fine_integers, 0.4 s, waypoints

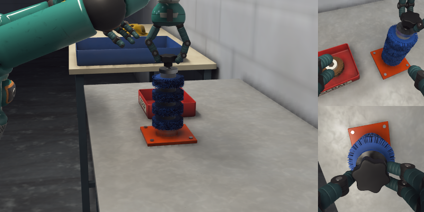R 592 -106 231, 0 0 -100, 98 -22 0, 37, tips 0 -28 145, 12 27 146, -12 25 146. L 512 54 258, 66 -39 -65, -51 -86 0, 104, tips 0 61 146, 12 -60 147, -12 -60 147. Base. Camera 222 -1274 464, 27 92 -29, 96 -28 0
59202,-10559,23121,24510,19637,-43,3733,0,-2823,14518,1151,2723,14588,-1152,2517,14613,51197,5414,25835,25728,-6972,11868,10365,0,6091,14584,1152,-5994,14700,-1152,-5974,14689,0,0,0

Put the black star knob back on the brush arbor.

59167,-10260,22912,30575,7191,-48,2259,0,-1454,14167,1151,1304,14232,-1151,1906,14509,51217,5445,25840,25729,-6970,11866,10408,0,6085,14587,1151,-6030,14694,-1152,-6011,14682,2,3,1
